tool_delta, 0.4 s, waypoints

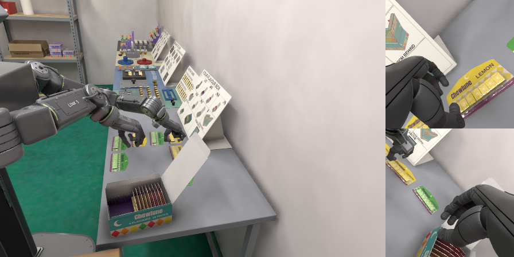R -169 443 672, 8 100 2, 92 -9 38, 13, tips 12 27 104, 20 52 105, 5 52 105, -8 34 55, -18 33 49. L -47 596 935, 0 100 0, -97 0 -24, 18, tips 13 -18 90, 14 -61 92, 5 -36 62, -8 -34 55, -18 -33 50. Base. Camera 643, 3 49 87, 100 -6 0

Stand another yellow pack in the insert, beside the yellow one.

R607522439502502499501t500500500i500500500m500500500r500500500l500500500 L500499501500500500501t500500500i500500500m500500500r500500501l500500500 B500500500
